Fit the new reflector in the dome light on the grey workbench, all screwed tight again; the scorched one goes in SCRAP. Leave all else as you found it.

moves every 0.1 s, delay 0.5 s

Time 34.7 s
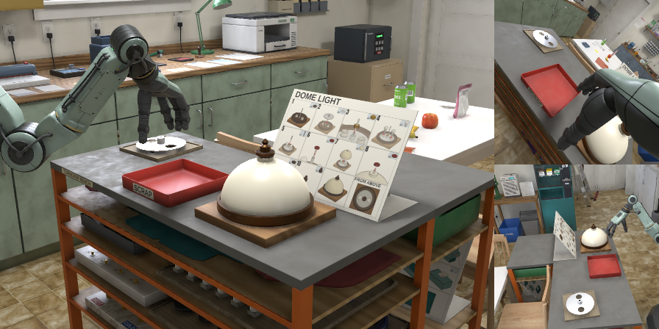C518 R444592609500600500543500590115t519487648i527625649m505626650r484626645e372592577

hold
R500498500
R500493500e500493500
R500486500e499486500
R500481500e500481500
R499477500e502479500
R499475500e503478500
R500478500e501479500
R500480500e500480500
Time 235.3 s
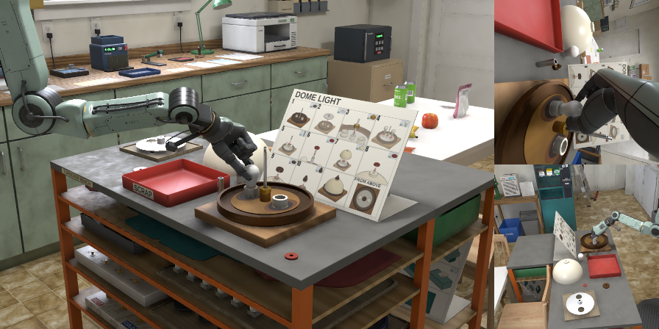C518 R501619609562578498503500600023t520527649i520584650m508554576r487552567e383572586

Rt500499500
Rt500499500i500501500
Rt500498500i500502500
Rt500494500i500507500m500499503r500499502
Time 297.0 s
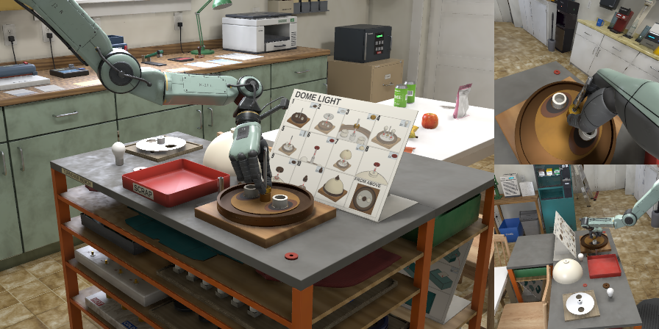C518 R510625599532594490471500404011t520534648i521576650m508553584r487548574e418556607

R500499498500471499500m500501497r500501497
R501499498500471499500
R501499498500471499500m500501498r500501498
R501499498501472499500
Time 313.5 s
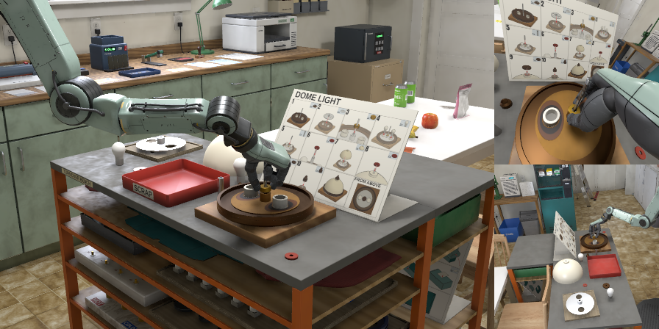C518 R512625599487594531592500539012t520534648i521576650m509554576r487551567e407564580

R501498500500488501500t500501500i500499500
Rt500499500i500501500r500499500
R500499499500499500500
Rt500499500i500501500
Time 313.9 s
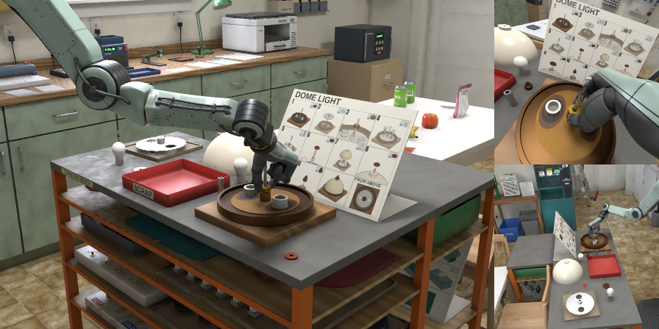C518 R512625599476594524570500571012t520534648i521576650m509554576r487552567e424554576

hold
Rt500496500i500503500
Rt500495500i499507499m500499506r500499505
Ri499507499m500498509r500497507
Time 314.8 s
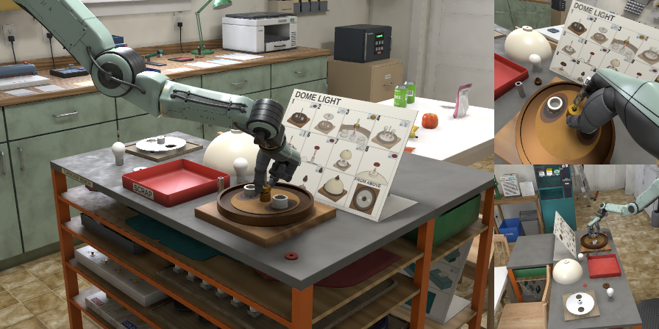C518 R512625599474594522565500576022t520528649i520584650m509553581r487550571e429549575

R497500499500527500500
R498500500500529500500
R498501500500529499500m500500501
R498501500500529499500
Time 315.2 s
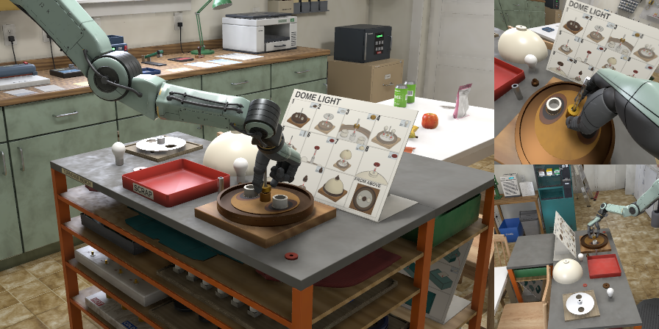C518 R512625598478594526577500563022t520527649i520586650m508552588r487548579e421556576

R498500500500528500500
R498500500500527500500
R498501501499525500500
R498501501499524500500
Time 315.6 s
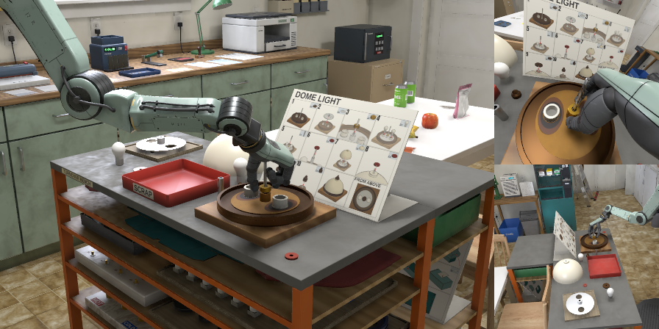C518 R512624598489594533595500530023t520527649i520586650m508552589r487548580e404566581

R499500500499524500500
R499500500499523500500
R498500501500523500500
R498501502500523500500
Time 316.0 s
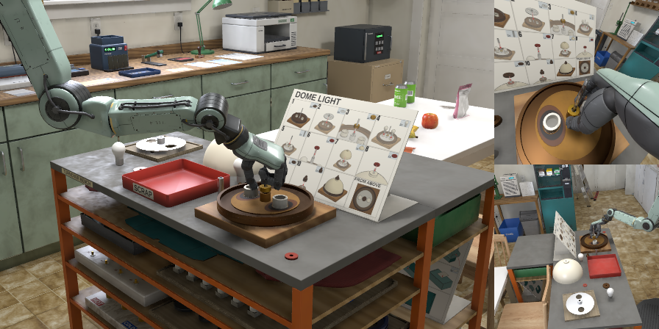C518 R511625598505594534599500483023t520527649i520586650m508552589r487548580e392570585

R499501502499524500500
R499501502499525500500
R499500502499526500500
R499500502500527501500
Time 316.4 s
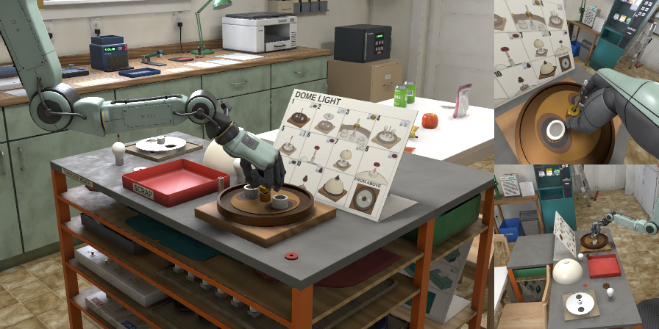C518 R511624598516594531588500453023t520527649i520586650m508552589r487548580e387572589

R499501502500529501500
R500501502499529501500
R500501503499529501500
R500500503500529501500
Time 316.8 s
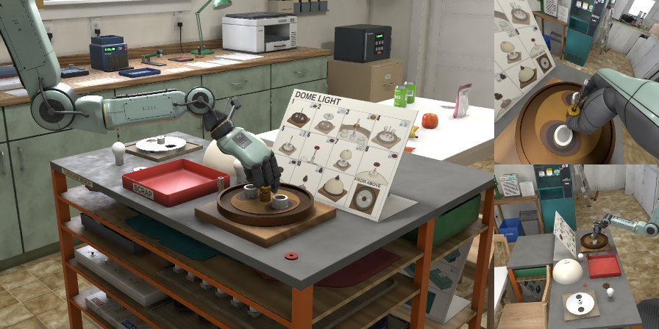C518 R511624598528594521560500420023t520527649i520586650m508552589r487548580e388571592

R500500503500529501500
R500500503500530502500
R500500502500529502500t500502500i500497500
R500500502500526502500t500505500i501493500
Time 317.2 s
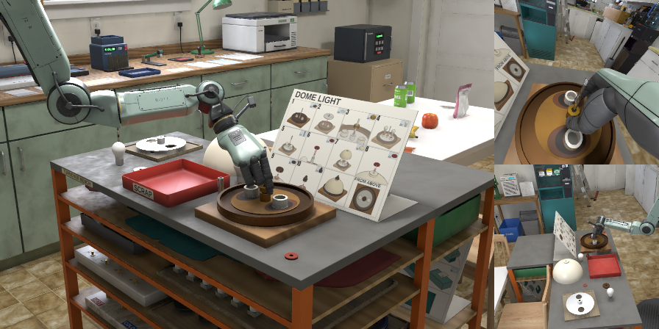C518 R510625599535594507520500402023t520527649i520586650m508552589r487548580e398567598

R500500503500524502500t500508500i501490500
R500499502500518501500t500510500i501493500
R500499501500509501500t500504500i501494500
Rt500502499i500495498m500500499
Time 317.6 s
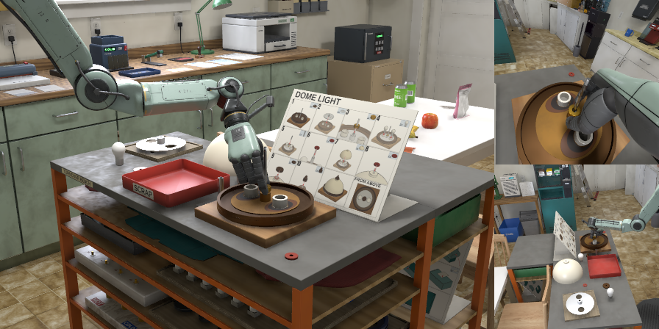C518 R510625599535593493480500402023t520527649i520586650m508552589r487548580e414559606

R499500499501500501500t501507498i501490497m500500497r500500497
R499500499501495501500t502513496i502486495m500500496r500500496
R500500499500486500500i502488496m500500496
R499499499500480500500t501515496i502487496m500500496r500500497
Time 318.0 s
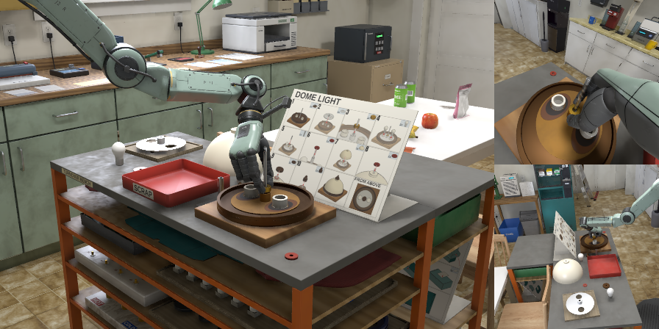C518 R511625599531594482451500413012t519534649i521578651m508552589r487548580e427549610

R499499498500476500500m500500496r500500497
R499499497500473499500m500500496r500500497
R500499497500471499500m500500496r500500497
R500499497500470499500m500500496r500501497
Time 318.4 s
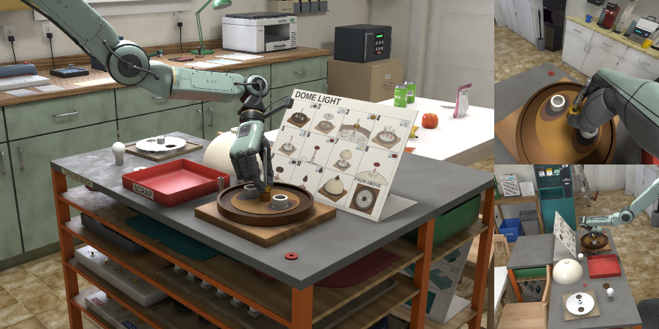C518 R510625599531594486459500409011t520533648i521576650m508552586r487548576e422553609

R500499497500471499500
R500499497500471499500m500501497r500501497
R501499497500470499500
R501499498500471499500
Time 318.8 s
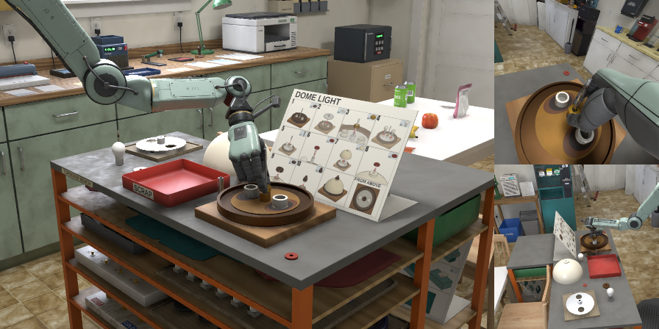C518 R510625599533594498493500400011t521533648i521575650m508552582r487548573e406564602

R501499498500472498500m500501499r500501498
R501499498500473499500
R501499498500474499500
R501499498501476499500
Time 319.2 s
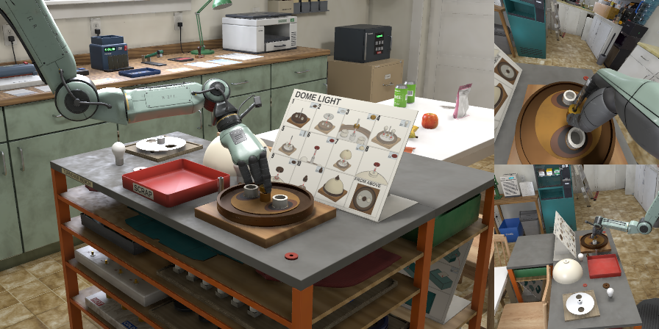C518 R511625599530594515543501410012t521533648i521575650m508553577r487550569e393570595

R501499498501477499500
R502499498501477499500
R502499499501476500500
R502499499500476500500
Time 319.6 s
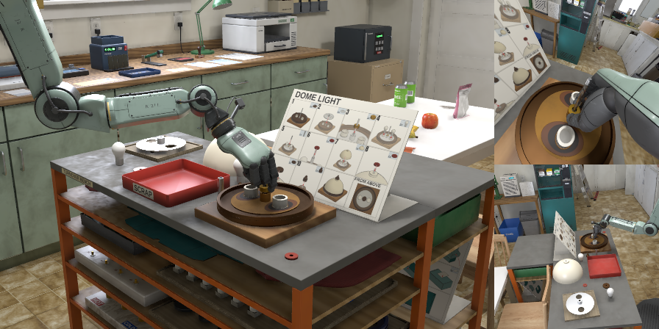C518 R511625598523594524573500431012t521534648i521576650m508554576r487551567e387572590

R502499499500476500500
R502499499501476500500
R502499499501474500500
R502498499501472500500
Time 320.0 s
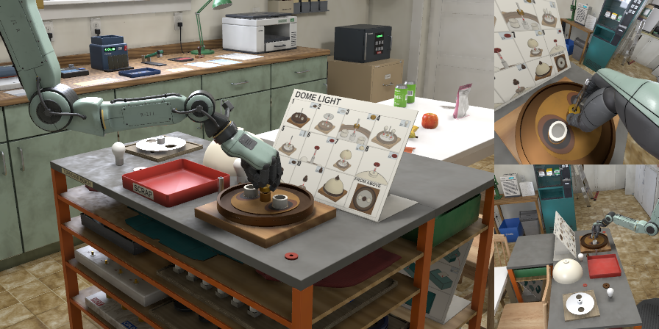C518 R511625598513594531592500462012t521534648i521576650m508554576r487551567e388571587

R503499499501472500500
R503499500500471500500t498513496r500501500
R502498500500471500500
R502499500501471501500
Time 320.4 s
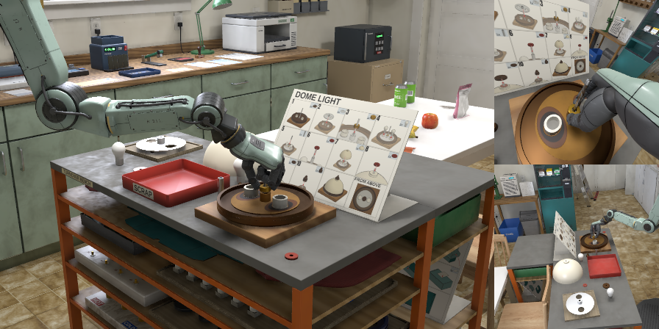C518 R511625598499594534600500504012t521534648i521576650m508554576r487551567e396569584

R503499500501473501500
R502498500500476501500t500512497
R502498500500483500500t500506499i501494499
R501498500500491500500t500499500i500499500
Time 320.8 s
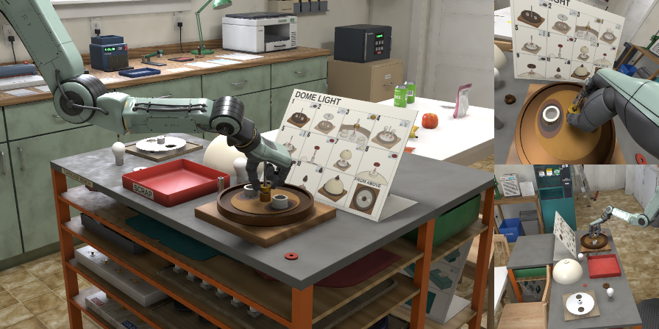C518 R511625599487594530591500541012t520534648i521576650m508554576r487551567e411562579

Ri500501500
hold
Rt500499500i500501500
Ri500501500
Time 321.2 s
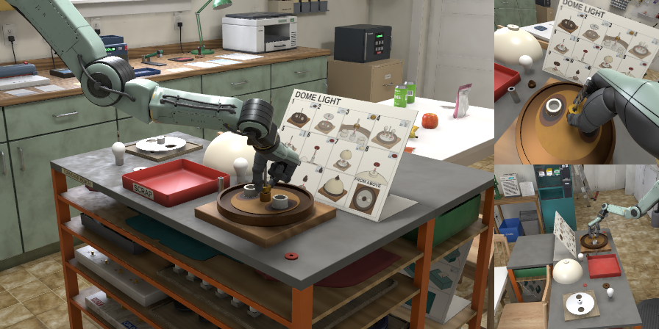C518 R512625599475594523567500574012t520534648i521576650m508554576r487552567e427551575

Rt500495500i499506500m500500501r500499501
Ri499507499m500498504r500498506
R500500500i499505499m500500507
Ri500502500m500500507r500500508
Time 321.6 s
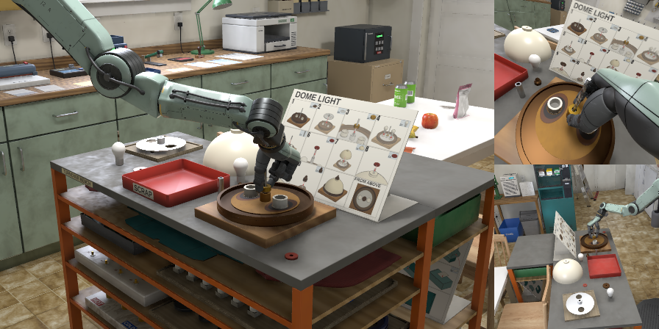C518 R512624599474594522565500576015t520532648i521579650m508554576r487552567e429549575

R500501500500506500500m500500507r500499507
R499501499500516500500m500499506
R498501499500522500500r500499503
R497500499500526500500
R497500499500528500500m499500502r500500501
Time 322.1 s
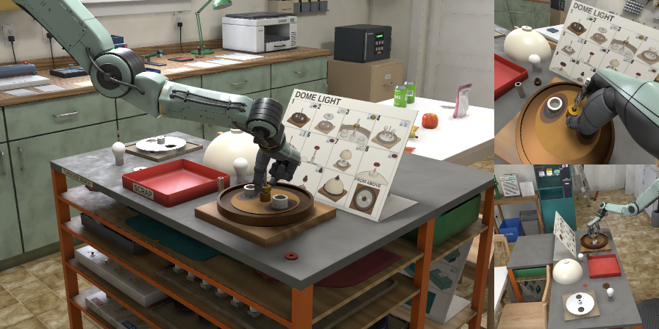C518 R512624599474594522565500576022t520528648i520585649m508553581r487550573e429549575

R498501500500529499500
R498501500500529499500
R497500500500528500500
R498500500500527500500
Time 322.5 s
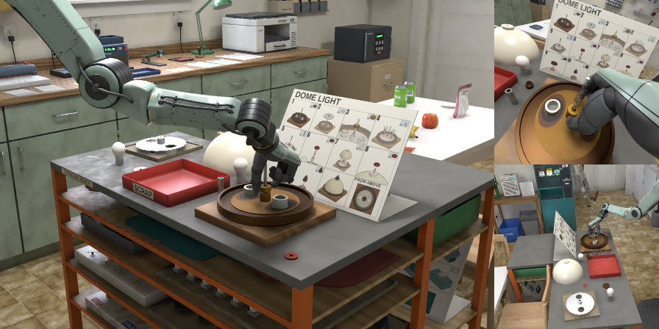C518 R512624598482594529586501552022t520528648i520585650m508552588r487549579e415560578

R498501500500526500500
R498501501500525500500
R498500501499524500500
R498500501499524500500
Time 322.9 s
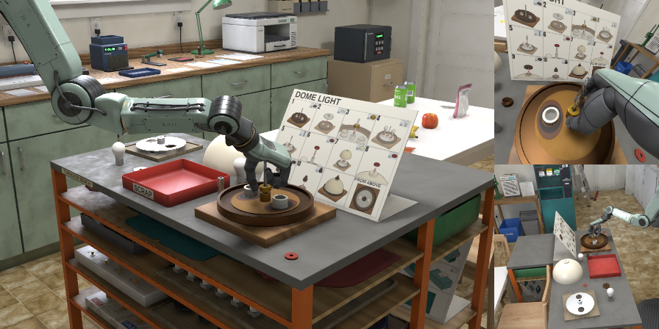C518 R511625598495594534599500515022t520528648i520585650m508552589r487549580e399568583

R499501501499524500500
R498501501499523500500
R498501501499523500500
R499500501500524500500
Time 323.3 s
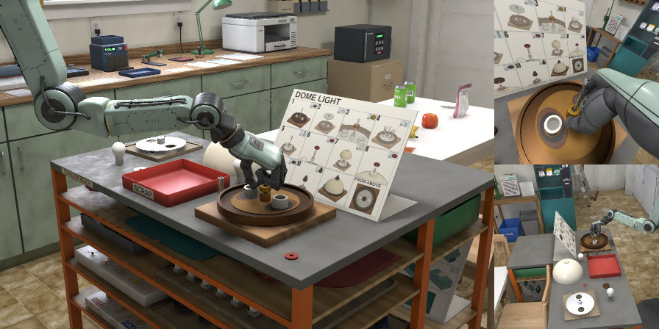C518 R511624598510594533596501471022t520528648i520585650m508552589r487549580e389571587

R499500502500525500500
R499501502499527500500
R499501503499528501500
R499500503500529501500
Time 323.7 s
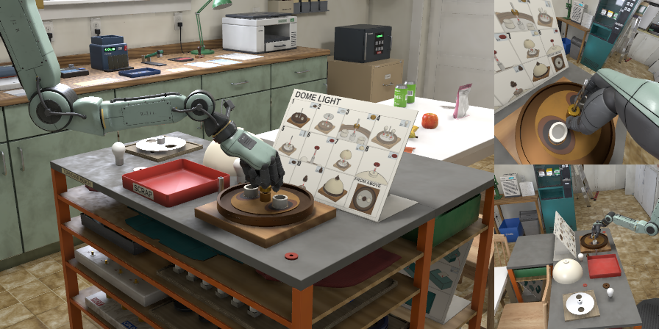C518 R511625598520594528582500442022t520528648i520585650m508552589r487549580e386572590

R500500503500529501500
R500501502499529501500
R500501503499529501500
R500500503500529502500
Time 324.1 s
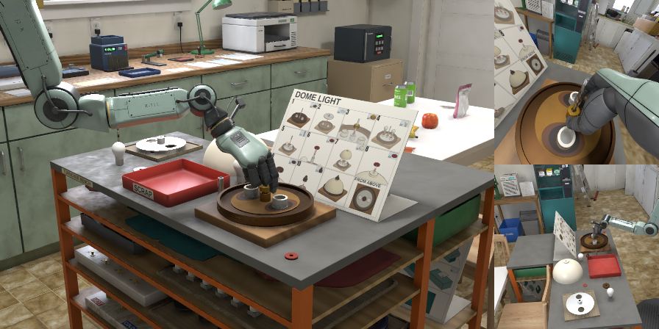C518 R510625598531594517547500412022t520528648i520585650m508552589r487549580e391570594

R500500503500529502500
R500500503500528502500t500502500i500497500
R500500502500525502500t500505500i500494500
R500500502501523501500t500509500i501491500
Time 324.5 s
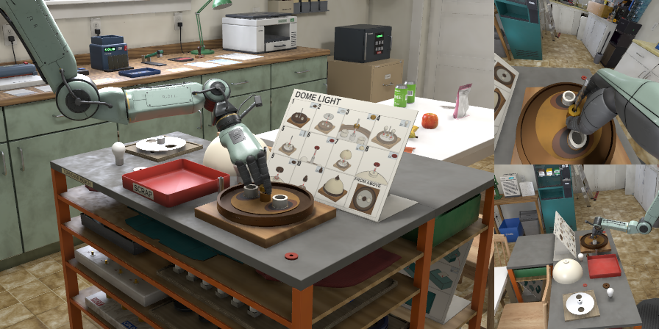C518 R510625598535593503510500400022t520528648i520585650m508552589r487549580e403565601

R500499501501515501500t499507500i500493500
Rt500502500i500497499m500500499r500500499
Rt501505499i501494498m500500497r500500497
Rt502511497i502489496m501500496r500500496
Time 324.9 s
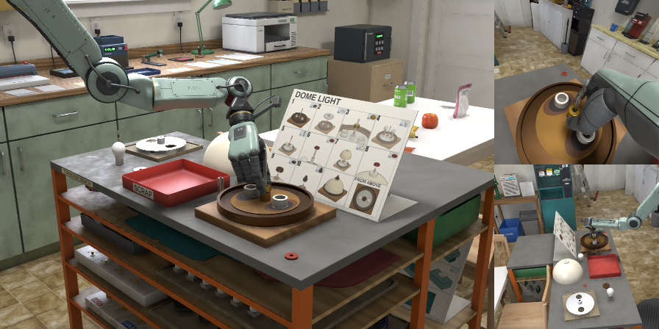C518 R510625599533594487463500407019t520529648i520583650m507552589r487549580e420554608

R499500499500492500500i501490497m500500496
R500500499500483500500t501514496i501489497m500500496r500500497
R499499498500478500500m500500496r500500497
R499499498500474500500t500513497m500500496r500500497
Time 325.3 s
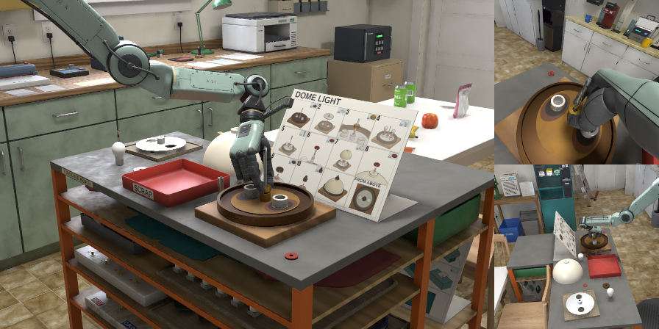C518 R510625599530594483451500413013t520533649i521577650m508552589r487549579e427549610

R499500497500471499500m500500496r500500497
R499500497499471499500m500500496r500501497
R500499497499471499500
R500500497500471499500m500500497r500501497
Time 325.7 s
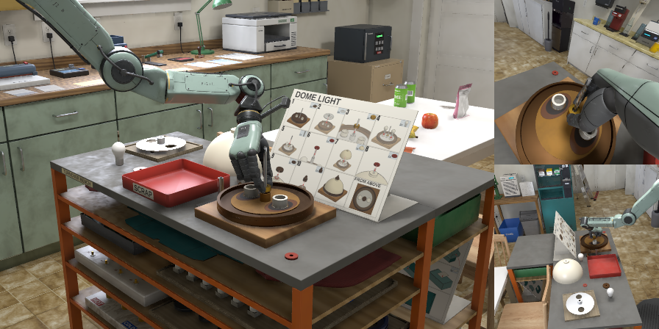C518 R510625599532594490471500404011t520534648i521576649m508553583r487549574e417557607

R500500497500471499500
R501499497500471499500m500501498r500501498
R501499497500471499500
R501500497501472499500m500501499r499502499
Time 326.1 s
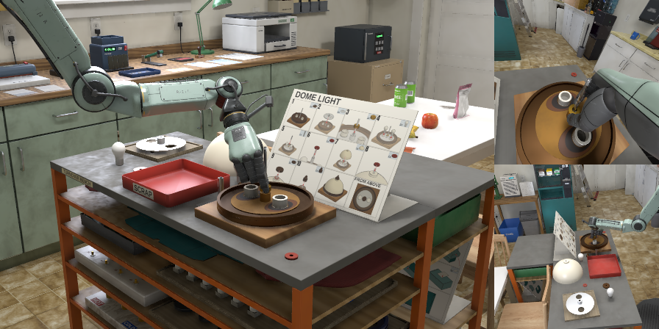C518 R510625599533594503509500400011t520534648i521576649m508553579r487549571e401566600

R501499497501473499500
R501499498500475499500
R502500498500476500500
R502499498500477500500
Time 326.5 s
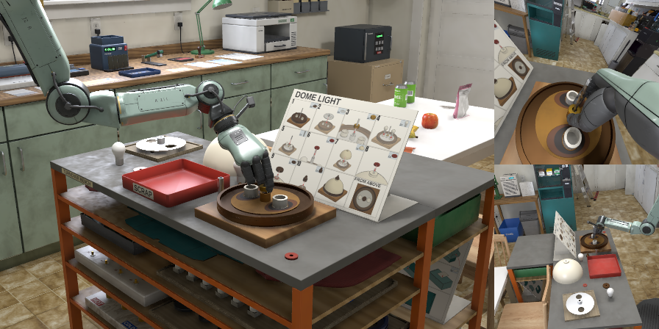C518 R511625599529594517551500414012t520534648i521576649m508553576r487550568e390571593

R502499498501477499500
R502499498501476499500
R502499498501476500500
R502499498500476500500
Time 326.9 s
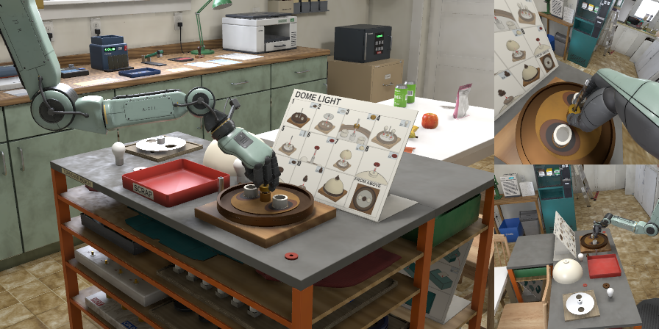C518 R511625598518594528584500445012t520534648i521576649m508554576r486552568e387572589

R502499499500475500500
R503499499501474500500
R503499499501472500500
R503499499501471500500
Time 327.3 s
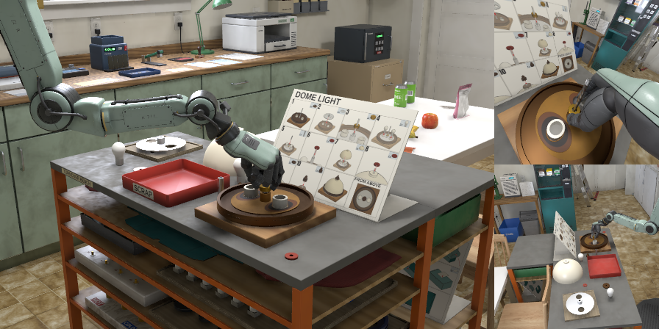C518 R511624598507594533598500478012t520534648i521576649m508554576r486552568e390571586

R503499500500471501500
R503499500500471501500
R503499500501472500500
R502499500501475500500
